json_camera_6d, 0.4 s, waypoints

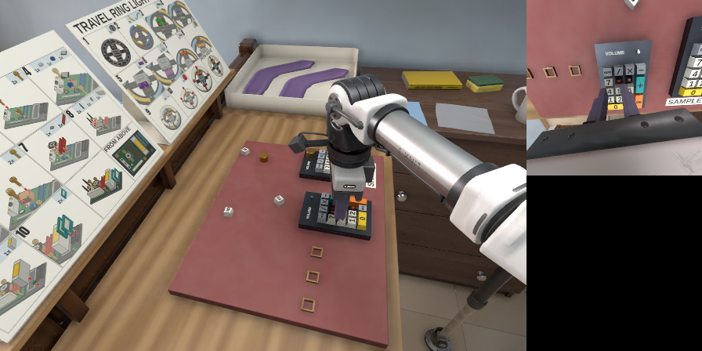R 147 59 587, 6 75 66, 11 -67 74, 24. Camera 1387, -6 -74 -67
{"arm": {"position": [0.147, 0.059, 0.587], "rotation": [-0.993, -0.027, 0.119, 0.107, -0.665, 0.739], "gripper": 0.024}}

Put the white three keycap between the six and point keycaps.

{"arm": {"position": [0.051, 0.032, 0.640], "rotation": [-0.906, 0.317, -0.280, -0.419, -0.586, 0.693], "gripper": 0.024}}
